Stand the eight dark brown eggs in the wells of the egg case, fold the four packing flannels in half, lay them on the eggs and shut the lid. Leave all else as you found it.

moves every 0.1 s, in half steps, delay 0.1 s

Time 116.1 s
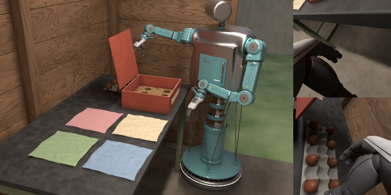C524 R487658812500600500416500446068t515505625i521588626m504588625e574628838 L580729692505600506567492574096t515512623i521394624m504394625e653681663

Re496512497 L500526502502500498500e498522500
R500502500e498510498 L500522502502500498500e500520500
Re498510498 L502518500e500516500
L502516500e500514500
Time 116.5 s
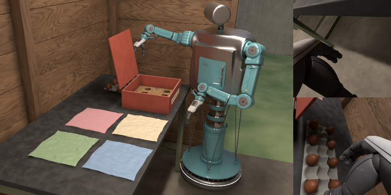C524 R488659812500600500416500446068t515505625i521588626m504588625e574631838 L580734692506600507567490573096t515512623i521394624m504394625e653686663

L500512500e500508500
Le500504500
hold
hold
R500508500500496500500t500501500m500498500
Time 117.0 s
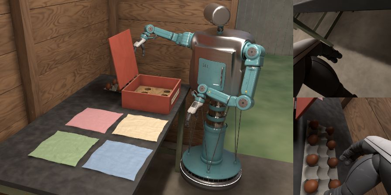C524 R488658812500600500416500446068t515505625i521588626m504588625e573632838 L580736692506600507567490573096t515512623i521394624m504394625e653688663

R498516500500490500500t500502500m500499500e491524494 L500502500500500498500
R496528499500482500500t500509500i500495500m500497500e482536490
R496536499500474500500t500501500i500501500m500499500e482540488
R496542499500470500500t500507500i500495500m500496500e479542485
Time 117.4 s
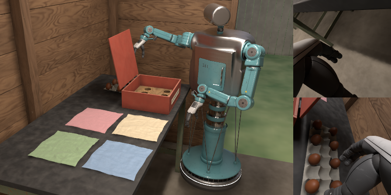C524 R487662812500600500420500440064t515508625i521587626m504587625e571636837 L580736692507599508567490573096t515512623i521394624m504394625e653689663

R496546499500468500500t500497500i500501500m500501500e475544483
R494548499500466500500m500501500e471540482
R494546499500466500500i500501500e474526486
R496546499500468500500
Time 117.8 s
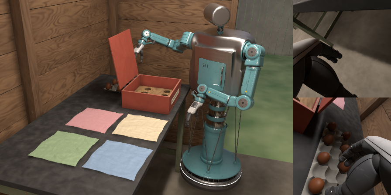C524 R486671812500600500436500423062t515510625i521586626m504586625e566645833 L580736692507599508567490573096t515512623i521394624m504394625e653688663

R496546499500468500500
R496544499500472500500
R496542499502478500500
R498542502502488500500
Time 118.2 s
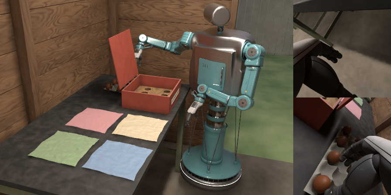C524 R485681811500600499456499410063t515508625i521586626m504586625e562648831 L580736692507599508567490573096t515512623i521394624m504394625e653689663

R500540500
R500540500500498500500
R500540500
R500538500
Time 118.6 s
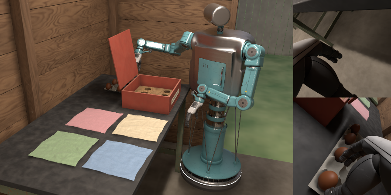C524 R485690811500600500462500408063t515508625i521586626m504586625e561650830 L580736692507599508567490573096t515512623i521394624m504394625e653689663

R500534500
R500524500
R500516500
R500508500
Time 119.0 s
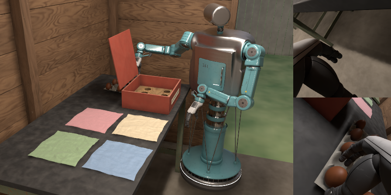C524 R485697811500600500462500408063t515508625i521586626m504586625e561652829 L580736692507599508567490573096t515512623i521394624m504394625e653689663

hold
hold
Rt500502500i500499500m500497500
Rt500504500i500497500m500495500
Ri500497500m500495500
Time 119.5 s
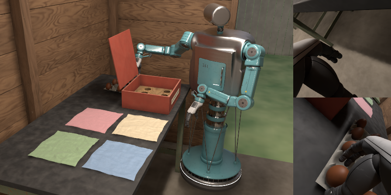C524 R485698811500600500462500408062t515509625i521586626m504585625e561653829 L580736692507599508567490573096t515512623i521394624m504394625e653689663

Rt500504500i500497500m500495500
Rt500503500i500496500m500495500
Rt500503500i500496500m500495500
Rt500503500i500496500m500495500
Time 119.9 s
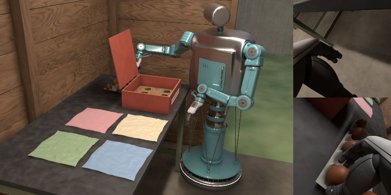C524 R485698811500600500462500408052t515513625i521581626m504579625e561653829 L580736692507599508567490573096t515512623i521394624m504394625e653689663

Rt500504500i500495500m500495500
Rt500504500i500495500m500495500
Rt500504500i500494500m500495500
Rt500505500i500494500m500500499
